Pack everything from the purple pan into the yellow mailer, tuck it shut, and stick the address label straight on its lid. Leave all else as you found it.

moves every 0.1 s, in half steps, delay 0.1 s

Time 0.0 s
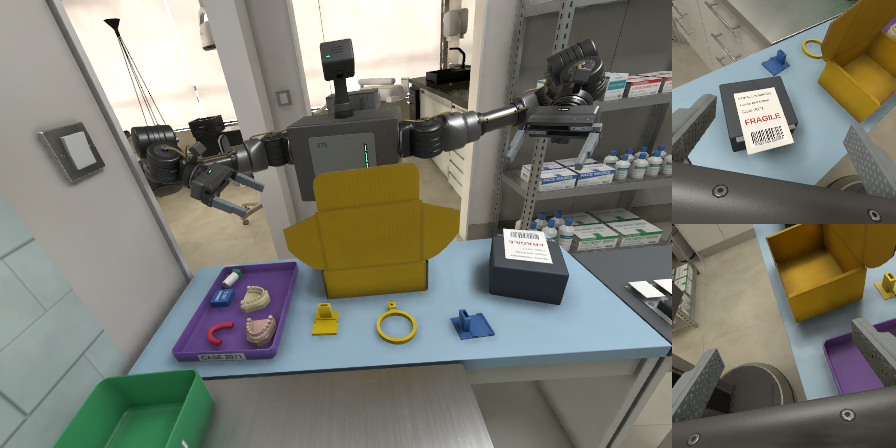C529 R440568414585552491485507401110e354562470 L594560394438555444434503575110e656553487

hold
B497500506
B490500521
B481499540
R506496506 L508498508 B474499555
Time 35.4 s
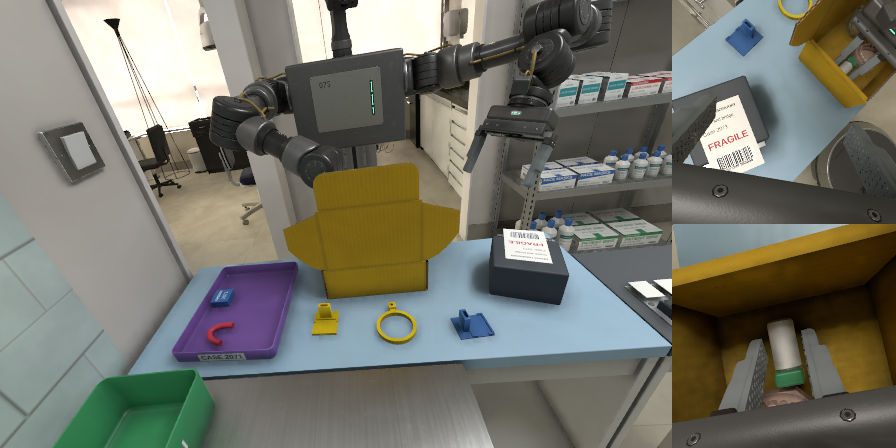C529 R522612392550587499498500400031e438525423 L568562386455584470445500584110e640506453

R498446500
R498414500
R495402503500504500500
R482410498500516500500
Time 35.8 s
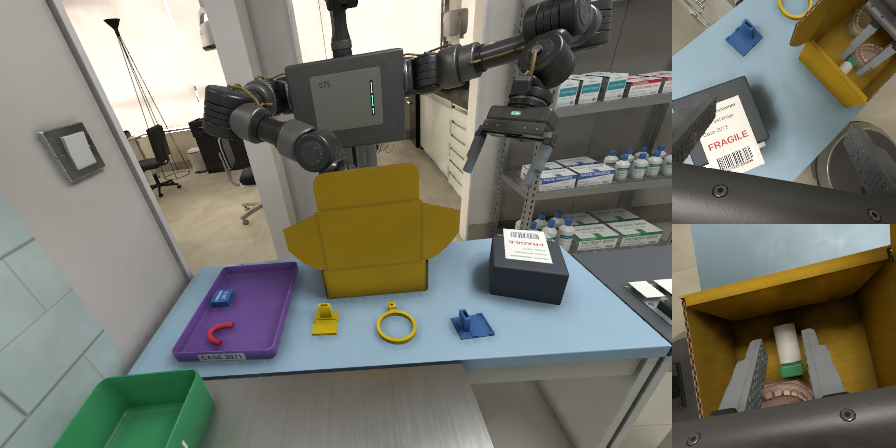C529 R521598392550587499497500400031e436515423 L568562386455584470445500584110e640506453

R464434496502530500500
R452466495504538501500
R448484494504540501540
R448498494504540501540
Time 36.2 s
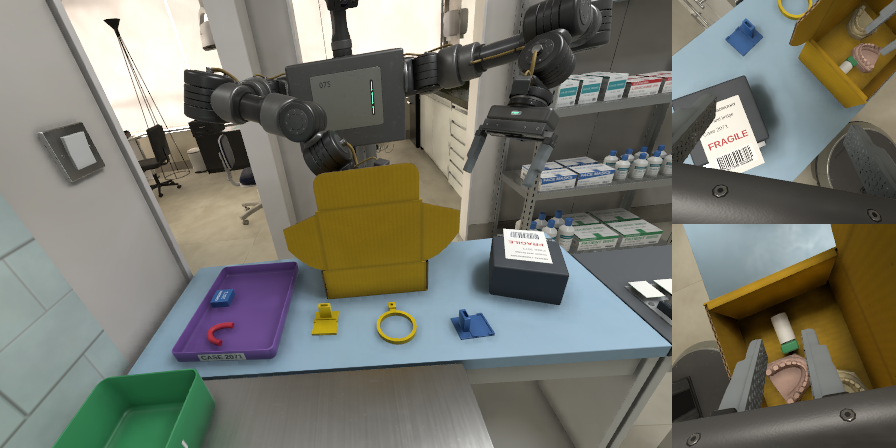C529 R513589391548587488474502403031e426509425 L568562386455584470445500584110e640506453

R448500492502540500540
R448502494501540502540
R448500494503540503536
R448500494503542503500e473490508
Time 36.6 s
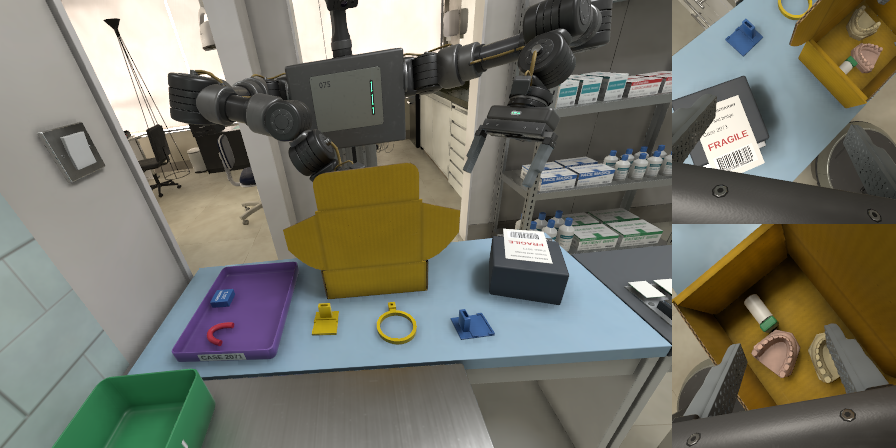C529 R503589390542588477449503414080e418509427 L568562386455584470445500584110e640506453

R446500493502542500500e473492508
R448502496502540500500e475490509
R446500495504540501500e478494507
R448502496503540503500e482494506
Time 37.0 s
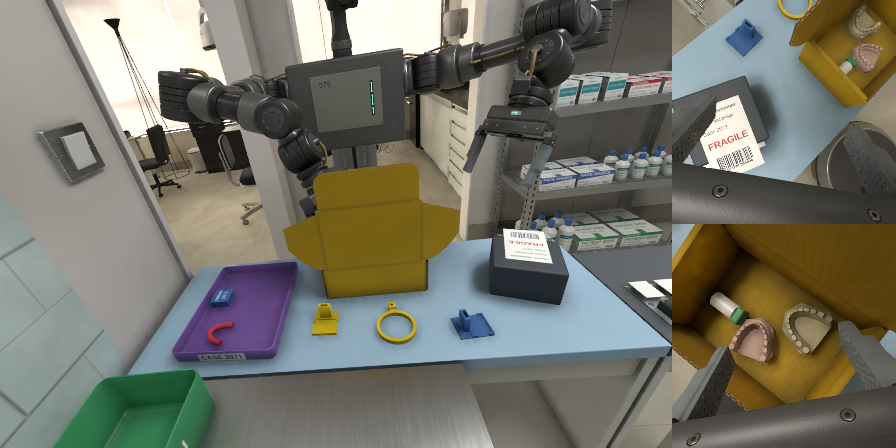C529 R492589389534588468427504432090e413507428 L568562386455584470445500584110e640506453

R446500493501540502500e482496506
R448502496501540502500e488492505
R446500495503540503500
R444502495504540501500
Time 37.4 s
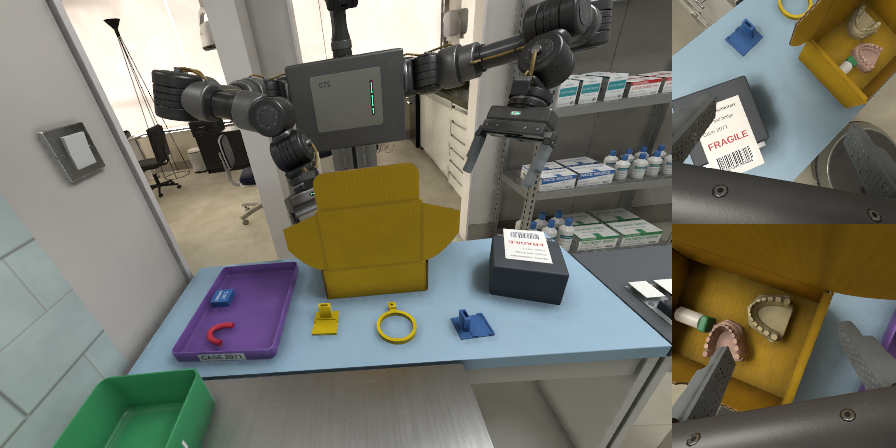C529 R482590388523589462411504455090e410506429 L568562386455584470445500584110e640506453

R442502492502540500500
R440504492501542502500
R441504490503540503500
R441504488503540503500
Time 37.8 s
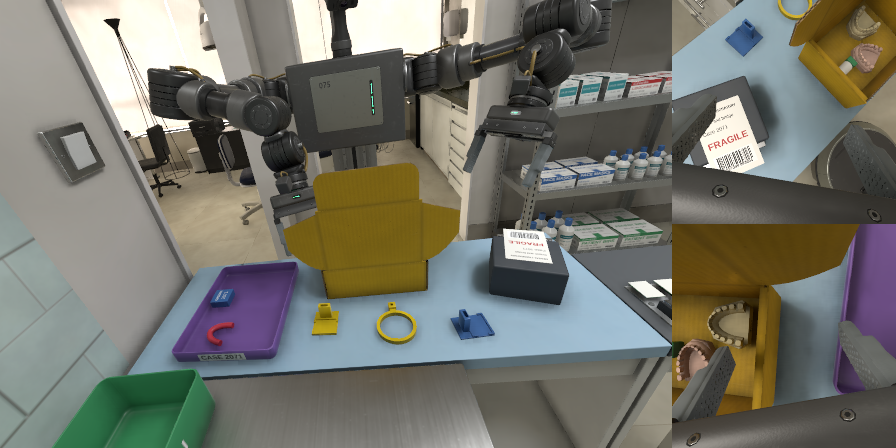C529 R470590386511590458402504482090e408506430 L568562386455584470445500584110e640506453

R437506487503540503500
R436508485501540502500
R432510484502542500500
R430510481502542500500e493500503
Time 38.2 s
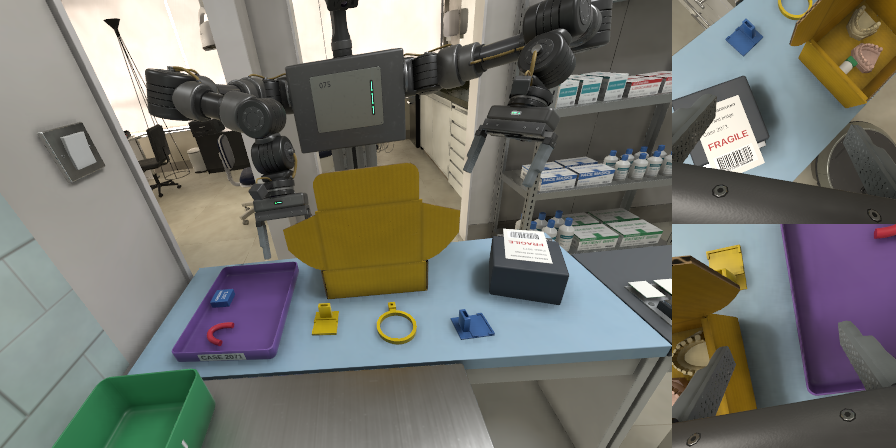C529 R458592383499591459401503510090e405506431 L568562386455584470445500584110e640506453

R427512477503540503500
R424512472503540503500
R423516471503540503500
R421516469502540500500
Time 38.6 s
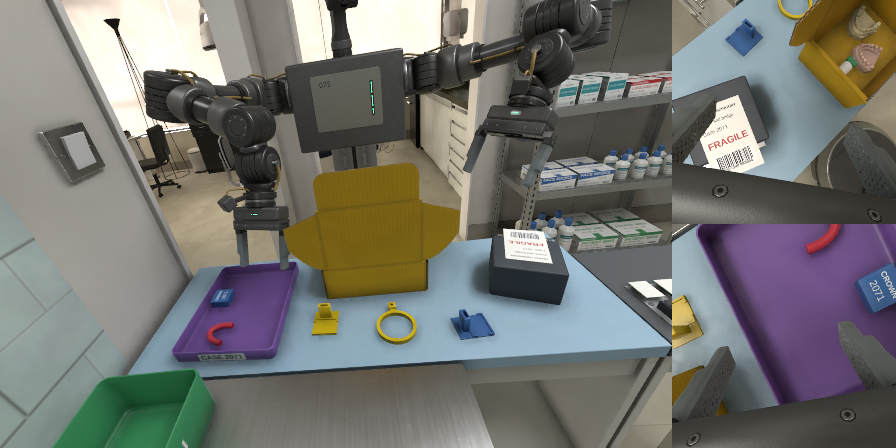C529 R443594378487592463407501537090e404507432 L568562386455584470445500584110e640506453

R423516467502538500500
R437514473501532502500
R451512480501524502500
R474506490500514502500
